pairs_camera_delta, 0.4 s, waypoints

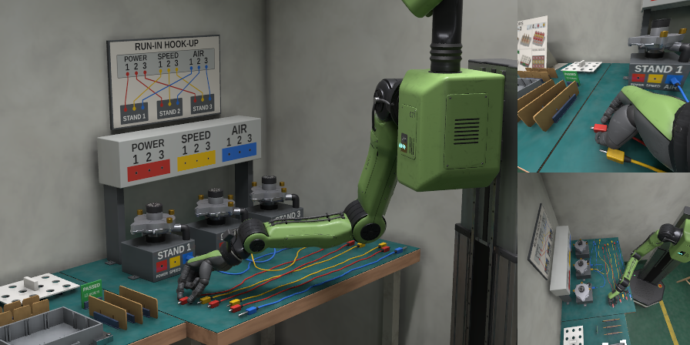R -177 303 2001, -41 87 -27, -74 -14 66, 9, tips 14 30 124, 15 65 126, 6 44 70, -10 41 65. Base. Camera 733, -1 -98 -21

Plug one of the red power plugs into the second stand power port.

position x=+4 y=+1 z=+4 rotation rx=-3.0 ry=+0.4 rz=+2.8 grip=+1 thumb thumb_x=+1 thumb_y=-1 thumb_z=+0 index index_x=+0 index_y=+0 index_z=-1 middle middle_x=+0 middle_y=+0 middle_z=+4 ring ring_x=+0 ring_y=+0 ring_z=+1 | base forward=+0 left=+0 turn_left=+0.0
